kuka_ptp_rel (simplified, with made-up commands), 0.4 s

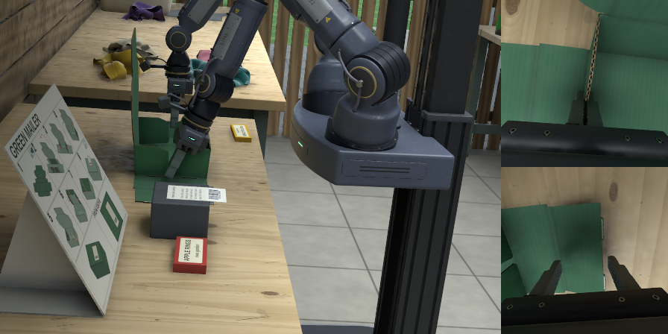R joints 12 42 -10 101 -16 33 -3, 453 -317 36, 0 7 -100, -4 -100 -7, 70. L joints -45 64 -33 112 -25 -3 53, 475 61 18, 39 -1 -92, 0 -100 0, 3. Torso joints 533. Base. Camera 567 1883 637, -14 -94 -31, -99 12 9

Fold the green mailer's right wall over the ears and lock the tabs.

R: PTP_REL {A1 -2.10, A2 -0.45, A3 0.28, A4 1.23, A5 0.63, A6 -0.08, A7 1.73}
L: PTP_REL {A1 -0.05, A2 -0.01, A3 -0.05, A4 0.09, A5 0.02, A6 -0.09, A7 0.01}
L: GRIP(0.2)
